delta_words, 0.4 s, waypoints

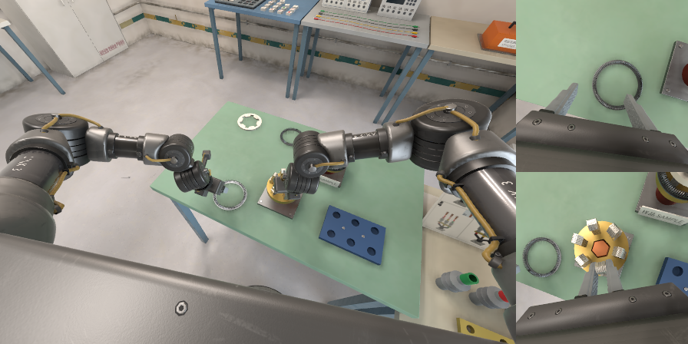R 101 620 367, -3 91 41, 100 0 8, 15. L -163 662 401, 9 91 41, 93 7 -36, 84. Base. Camera 757, 0 82 57, 100 0 0

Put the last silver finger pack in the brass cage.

R down 9 tipaway 0 close 15 L right 0 B500500500
